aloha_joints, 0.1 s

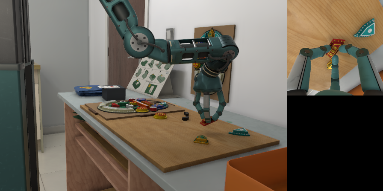R joints 12 25 71 35 -111 60, 508 -31 73, 12 -1 -99, 41 -91 6, 23, tips 0 -21 153, 17 10 152, -16 9 152. Torso joints 777. Base. Camera 67 -801 302, 25 95 -18, 97 -25 3
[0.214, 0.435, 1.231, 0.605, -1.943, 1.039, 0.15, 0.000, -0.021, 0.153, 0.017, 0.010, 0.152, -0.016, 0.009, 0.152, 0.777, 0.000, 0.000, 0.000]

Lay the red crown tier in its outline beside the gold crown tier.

[0.192, 0.286, 1.498, 0.577, -1.926, 0.900, 0.05, 0.000, -0.014, 0.150, 0.013, 0.007, 0.150, -0.011, 0.004, 0.150, 0.777, 0.000, 0.000, 0.000]
